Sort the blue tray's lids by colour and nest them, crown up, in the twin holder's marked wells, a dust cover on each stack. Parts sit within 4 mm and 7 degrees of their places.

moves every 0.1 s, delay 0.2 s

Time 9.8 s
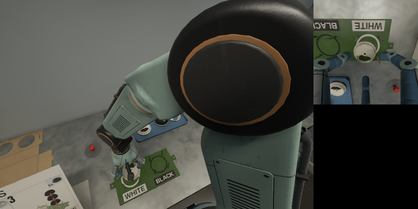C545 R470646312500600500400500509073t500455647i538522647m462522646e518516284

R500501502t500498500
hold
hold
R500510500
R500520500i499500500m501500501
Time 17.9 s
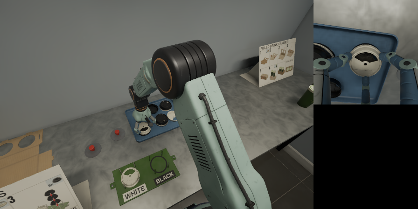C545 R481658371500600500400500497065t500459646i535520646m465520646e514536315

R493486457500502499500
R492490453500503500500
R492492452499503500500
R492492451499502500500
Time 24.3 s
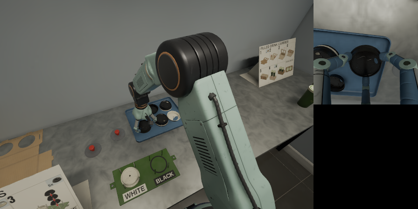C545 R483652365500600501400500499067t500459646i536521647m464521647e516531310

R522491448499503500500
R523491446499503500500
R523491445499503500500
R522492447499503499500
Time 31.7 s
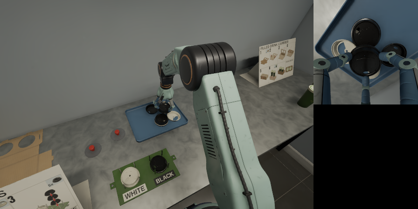C545 R512649395500600501432500573065t500459646i534520646m465520646e528537322

R493493445499484500500
R493493445499485500500
R493494446499485500500
R493494447499485500500
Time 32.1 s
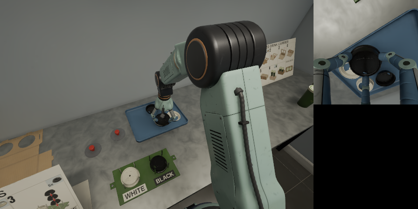C545 R508647371500600501416500555065t500459646i534520646m465520646e528525307

R493494446499484500500
R493494446499484500500
R493494447499485500500
R493495447499485500500
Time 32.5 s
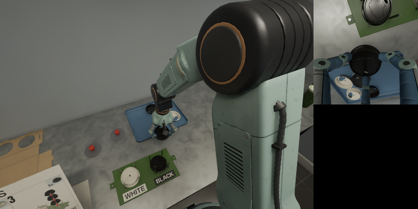C545 R505644347500600501406500533065t500459646i534520646m465520646e530516292

R493497450498486500500
R495506465498490500500
R498517482499495500500
R499524494499498500500
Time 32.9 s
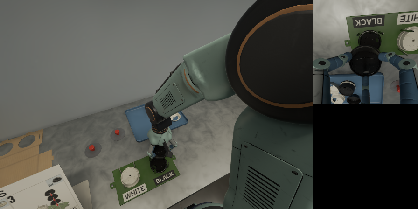C545 R502643325500600501401500512065t500459646i534520646m465520646e533512281

R499527499
R500527500
R500526500
R500521500
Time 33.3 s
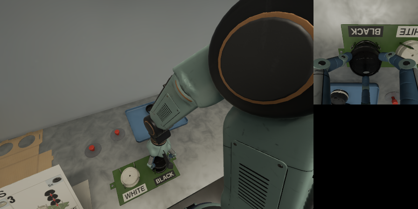C545 R502654322501600500400501509065t500459646i534520646m465520646e527516289

R500514500t500506499i492496498m507495498
R500508500t500502500i497499500m502498500
R500504500t500499500i501500500m499501500
Rt500497500i503501500m498502500
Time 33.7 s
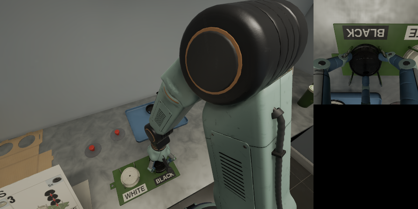C545 R502662322500600500400500509065t500458646i534520646m465520646e523519295

Rt500495500i505502500m496503500
Rt500494500i507504500m494504500
Rt500497500i505503500
R500500500m498501500
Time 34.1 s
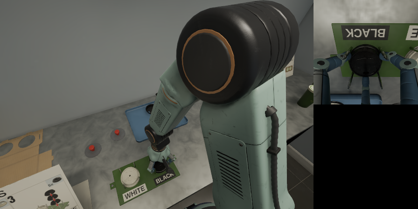C545 R502662322500600500400500509076t500453646i539522646m461523646e522520295

R500493500i500501500
R500474500
R500459501
R500458505
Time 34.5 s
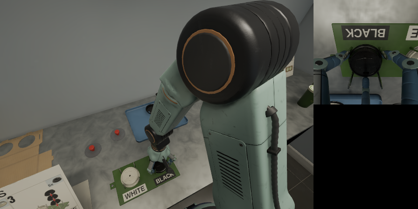C545 R502657322500600500400500509080t500452646i541524646m459524646e526517290

R501465514500498500500
R503481528500492500500
R505493541499487500500
R506501549499486500500
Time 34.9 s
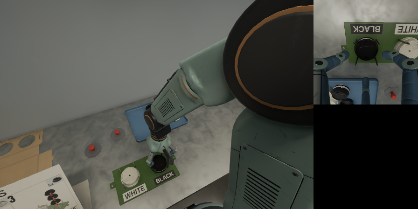C545 R502643328500600500400500504080t500452646i541524646m459524646e532512283

R507504551500486500500
R507504552501486500500
R507504553501486500500
R507504552501486500500
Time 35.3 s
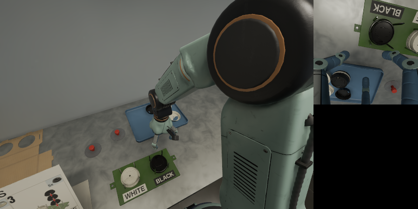C545 R505643347500600499401499485080t500452646i541524646m459524646e530518296

R506504552501486500500
R506504553501486500500
R506504552501486500500
R507504552501486500500
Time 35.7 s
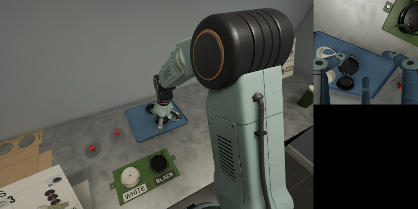C545 R509645373500600499408499462080t500452646i541524646m459524646e528527310

R507504552501486500500
R507504553501486500500
R506506553501486500500
R506509555501486500500
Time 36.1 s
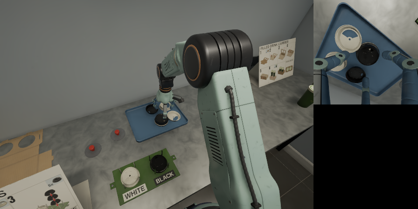C545 R512646396500600499418499443080t500452646i541524646m459524646e528539324

R506512549501487500500
R505516534501491500500
R502516519502494500500
R500508507
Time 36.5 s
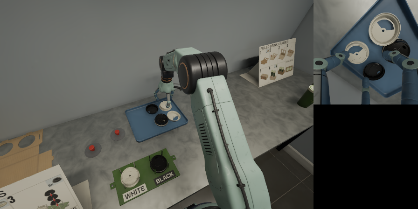C545 R514650415500600499429499429080t500452646i541524646m459524646e529558337

R500502501
R500500500
hold
hold
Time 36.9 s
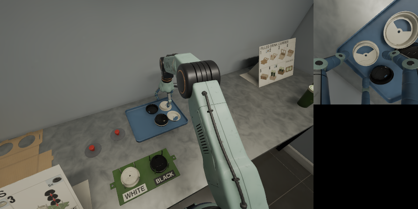C545 R515654418500600500432500427080t500452646i541524646m459524646e529560339

R500509499
R500518499
R500522499
R500521499t500506500i495497500m504498500
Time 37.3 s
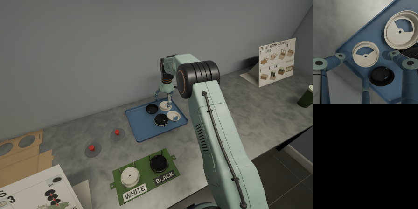C545 R515659418500600500432500427080t500452646i541524646m459524646e529561339

R500515500t500510500i492495500
R500509500t500505500i496497500m504498500
Rt500505500i496497500m504498500
R500501500t500500501i500500501m500500501
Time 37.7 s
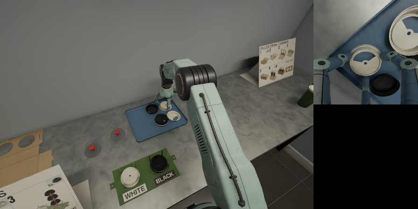C545 R515664418500600500432500427068t500459647i536521646m462522646e529564341

Rt500504500i496498500m504498500
Rt500507498i491495498m508495499
Rt500510497i488493496m512493497
R500500500t500509498i488493497
R500496500
R500481500500503500500
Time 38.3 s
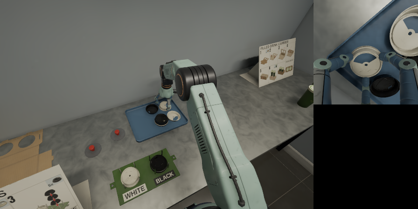C545 R515664418500600500432500427065t500461646i534520646m463521646e529564341

R499468496500506500500m511494498
R493470483500509500500
R487479468499510500500
R483488457499511500500
